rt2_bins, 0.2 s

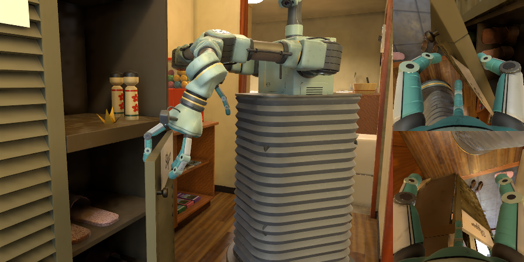R 387 6 894, 0 0 -100, 0 100 0, 142, tips 0 -82 147, 71 41 147, -71 41 147. L 617 400 803, 39 -12 -91, 88 -25 41, 74, tips 0 45 146, 39 -22 146, -38 -22 147. Camera 757 1133 993, -28 -95 -14, -96 28 0

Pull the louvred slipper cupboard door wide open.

0 128 128 128 128 128 128 0 128 128 128 128 128 128 128 128 128 98 133 130 123 140 150 122 128 128 128 128 128 128 128 128 128
